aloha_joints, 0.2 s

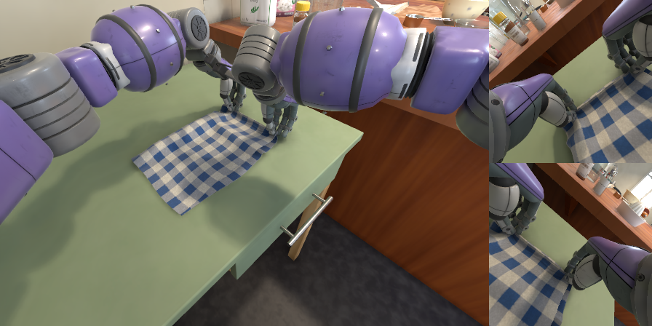R joints 132 12 -101 79 62 -88 101, 638 -19 822, -2 1 -100, 85 -53 -3, 0, tips 16 44 122, 22 57 125, 5 54 124, -12 52 122. L joints 122 18 -81 42 94 -60 -23, 731 93 822, -4 4 -100, -72 69 6, 0, tips 15 -43 123, 21 -56 125, 4 -54 124, -13 -52 122. Torso joints 265. Base. Head 6 46. Camera 208 8 1148, 69 7 -72, 10 -100 0
[2.133, 0.308, -1.422, 0.736, 1.648, -1.055, -0.395, 0.00, 0.015, -0.043, 0.123, 0.021, -0.056, 0.125, 0.004, -0.054, 0.124, -0.013, -0.052, 0.122, 2.305, 0.207, -1.765, 1.381, 1.090, -1.529, 1.769, 0.00, 0.016, 0.044, 0.122, 0.022, 0.057, 0.125, 0.005, 0.054, 0.124, -0.012, 0.052, 0.122, 0.265, 0.000, 0.000, 0.000, 0.100, 0.800]

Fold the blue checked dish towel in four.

[2.142, 0.342, -1.411, 0.792, 1.643, -1.049, -0.372, 0.00, 0.018, -0.059, 0.115, 0.020, -0.043, 0.120, 0.004, -0.051, 0.122, -0.013, -0.052, 0.122, 2.320, 0.210, -1.744, 1.379, 1.112, -1.545, 1.751, 0.00, 0.017, 0.059, 0.115, 0.021, 0.046, 0.121, 0.005, 0.051, 0.123, -0.012, 0.052, 0.122, 0.265, 0.000, 0.000, 0.000, 0.097, 0.800]
